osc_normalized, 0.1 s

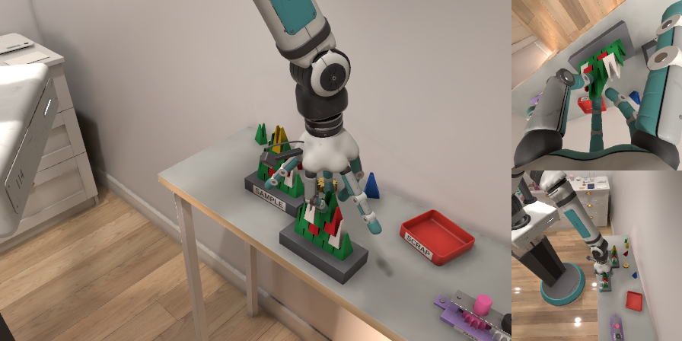R 601 81 149, 15 0 -99, 79 61 12, 29, tips 0 -23 147, 110 -36 132, 14 18 147, -13 18 146, -110 -36 132. Base. Camera 352 -503 652, 16 80 -58, 98 -20 -2

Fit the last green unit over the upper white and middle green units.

[0.001, 0.000, 0.037, 0.000, 0.000, 0.000, 0.63, 0.000, 0.000, 0.000, 0.000, 0.000, 0.000, 0.000, 0.000, 0.000, 0.000, 0.000, 0.000, 0.000, 0.000, 0.000, 0.000, 0.000, 0.000]
